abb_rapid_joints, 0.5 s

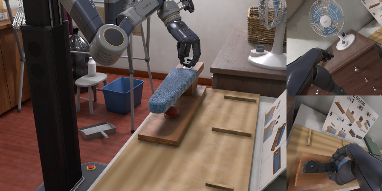R joints 9 46 -72 97 7 -110 87, 461 -22 147, 0 0 -100, 90 -44 0, 22, tips 14 28 124, 24 65 125, 6 64 126, -10 42 56, -22 42 51. L joints 34 3 35 137 52 -103 -40, 323 358 242, 34 0 -94, -94 0 -34, 96, tips 15 12 123, 21 -106 124, 4 -106 125, -13 -107 122, -28 -104 102. Torso joints 639. Base. Camera 705 -1077 477, -33 86 -39, 93 36 -1
T_ROB_R: MoveAbsJ [8.6,46.0,-71.6,97.4,6.7,-110.3,86.8], vmax, fine, tool0;
T_ROB_R: g_MoveTo 21.5;
T_ROB_R: Set_thumb [14.4,27.7,124.2];
T_ROB_R: Set_index [24.0,64.7,125.4];
T_ROB_R: Set_middle [5.9,63.8,125.8];
T_ROB_R: Set_ring [-9.9,42.3,56.0];
T_ROB_R: Set_little [-21.9,42.0,50.8];
T_ROB_L: MoveAbsJ [34.0,2.9,34.9,136.8,51.9,-103.3,-39.8], vmax, fine, tool0;
T_ROB_L: g_MoveTo 96.0;
T_ROB_L: Set_thumb [15.0,12.0,123.1];
T_ROB_L: Set_index [21.1,-105.7,124.2];
T_ROB_L: Set_middle [4.0,-106.2,125.3];
T_ROB_L: Set_ring [-12.6,-106.9,121.5];
T_ROB_L: Set_little [-28.2,-104.4,102.2];
Set_torso [639.5];
Set_base [0.0,0.0,0.0];

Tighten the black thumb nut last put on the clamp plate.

T_ROB_R: MoveAbsJ [10.8,46.0,-73.2,98.8,7.3,-107.2,82.4], vmax, fine, tool0;
T_ROB_R: g_MoveTo 7.6;
T_ROB_R: Set_thumb [15.0,29.1,123.7];
T_ROB_R: Set_index [23.5,63.6,124.9];
T_ROB_R: Set_middle [5.9,63.2,125.3];
T_ROB_R: Set_ring [-9.9,42.9,55.9];
T_ROB_R: Set_little [-21.3,41.6,50.9];
T_ROB_L: MoveAbsJ [34.0,2.9,34.9,136.7,51.9,-103.3,-39.8], vmax, fine, tool0;
Set_base [0.1,0.1,0.0];
